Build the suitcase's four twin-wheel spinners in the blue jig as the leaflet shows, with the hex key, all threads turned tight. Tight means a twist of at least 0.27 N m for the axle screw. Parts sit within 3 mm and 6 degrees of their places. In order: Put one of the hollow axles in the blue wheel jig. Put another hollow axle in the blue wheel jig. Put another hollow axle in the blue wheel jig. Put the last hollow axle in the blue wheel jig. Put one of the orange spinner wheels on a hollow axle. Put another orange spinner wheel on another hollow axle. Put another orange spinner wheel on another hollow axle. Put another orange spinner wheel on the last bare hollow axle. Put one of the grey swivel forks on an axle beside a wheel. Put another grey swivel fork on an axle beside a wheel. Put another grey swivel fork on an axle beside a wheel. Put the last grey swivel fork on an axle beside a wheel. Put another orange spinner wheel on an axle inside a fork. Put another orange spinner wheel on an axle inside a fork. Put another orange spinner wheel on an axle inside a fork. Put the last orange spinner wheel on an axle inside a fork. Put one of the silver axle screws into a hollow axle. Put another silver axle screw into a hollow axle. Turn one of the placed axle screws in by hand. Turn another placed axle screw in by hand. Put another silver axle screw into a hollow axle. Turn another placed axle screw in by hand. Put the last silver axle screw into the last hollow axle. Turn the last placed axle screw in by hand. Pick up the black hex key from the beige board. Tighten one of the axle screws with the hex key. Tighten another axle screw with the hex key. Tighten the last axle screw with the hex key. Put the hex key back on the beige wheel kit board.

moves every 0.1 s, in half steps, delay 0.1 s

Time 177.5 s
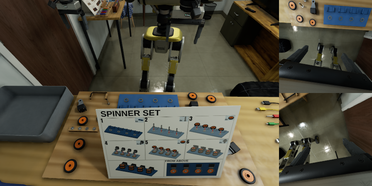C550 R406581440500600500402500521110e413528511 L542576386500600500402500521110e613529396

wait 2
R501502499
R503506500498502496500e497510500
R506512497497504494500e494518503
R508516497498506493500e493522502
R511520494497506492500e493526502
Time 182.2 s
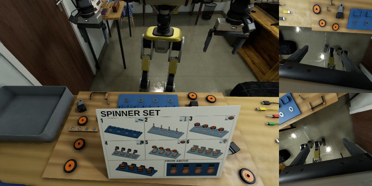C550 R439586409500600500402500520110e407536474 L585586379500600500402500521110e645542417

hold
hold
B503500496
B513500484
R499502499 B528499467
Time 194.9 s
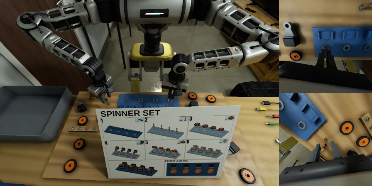C550 R450634350500600500446500416034e391553383 L535634352500600500404500529008e605563349

R500528500 L501518499
R500516500 L501510501
R500506500 L501506501
hold
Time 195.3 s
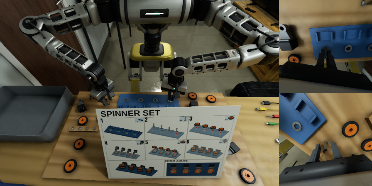C550 R450640350500600500446500416034e392555381 L535637352500600500405500533008e604564349

hold
hold
R500500500500500500466 L501502501500502500526
hold
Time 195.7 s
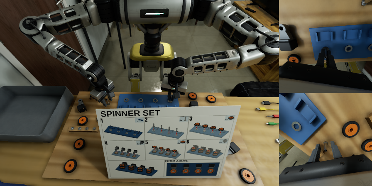C550 R450640350500600500446500416034e392555381 L535638352500600500405500533008e604564349

hold
hold
R500498500 L499498499
R503494500500502500500e501490496 L499494499
R506490500500506500500 L500486500
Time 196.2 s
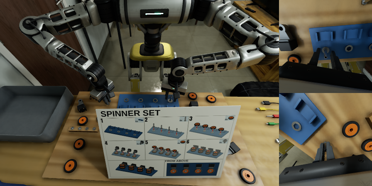C550 R450640350500600500446500416008e392555381 L535638352500600500406500533034e604564349

R516484501500516500500 L500470500
R528480505500530500500 L500454500
R546478507500550500500 L506438497
R558478508500564500500 L515432495
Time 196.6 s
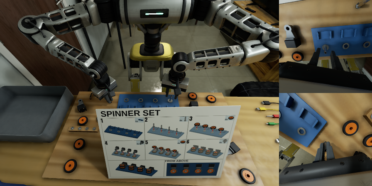C550 R454637351500600500433500426008e393554379 L535630352500600500406500533034e605561349

R565480509501572499500 L536446487500498500500
R568484509501576499500e541508450 L563470479
R561488508500570500500e541506453 L591496470501498499500
R551490507500556500500 L610516463
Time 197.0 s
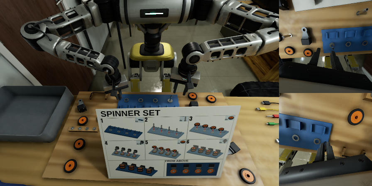C550 R468633353500600500405500470008e400556370 L545621348500600500405500532034e614555354

R534494504500538497500 L620526459500498500500
R520496502500524497500 L620526459
R510498501500512500500 L610524463499498499500
L595522468
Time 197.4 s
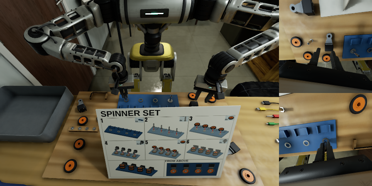C550 R475632353501600500400501495008e405557365 L570626340500600500405500531034e630554372

L568516476499498499500
L542508484
L518504492
L506502497
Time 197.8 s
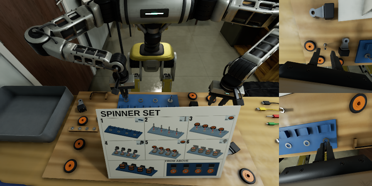C550 R475632353500600500400500495008e406557364 L583628335500600500405500530034e635555381

hold
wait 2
R499504501 L499504501
R499508501500496500500 L497510500
R499514501500494500500 L496524499e495502490
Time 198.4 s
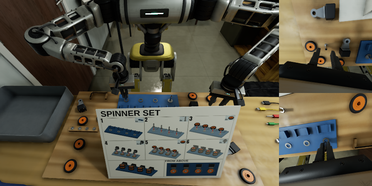C550 R475632354500600500400500495008e406557364 L583629335500600499405500530034e635555381

R500520500499492501500 L497536497503498500500e492506485
R500522500499494501500 L499542499e492506485
R500520500500496500500 L500542500500500500500e492510488
R500516500 L500530500e495508493
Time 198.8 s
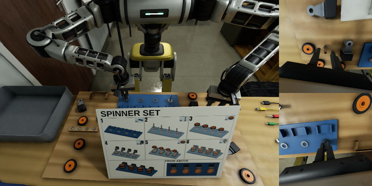C550 R475636354500600500400500491008e407559364 L582636335500600501404500529034e634556378

R500512500 L500518500e499508499
hold
R500502500
hold
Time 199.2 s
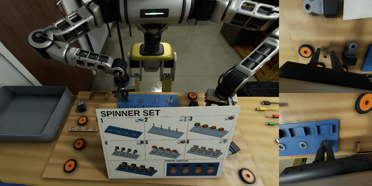C550 R475638354500600500401500490008e407560364 L582640335500600500404500530034e633557377

hold
R500502500500500500526 L500500500500500500466
hold
hold
hold
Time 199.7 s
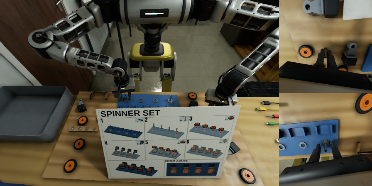C550 R475638354500600500401500490034e407561364 L582640335500600500404500530008e633557377

R500498500 L500496500
R500494500 L500486500
R500486500 L496472499
R500478500 L487458496500498500500
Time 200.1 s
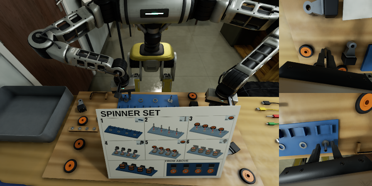C550 R475638354500600500401500490034e407560364 L582639335500600500404500530008e633557378

R500466500 L469454493500494500500
R500452500 L440460488500490500500
R494442500 L415472489500486500500
R486442501 L394486497500484500500
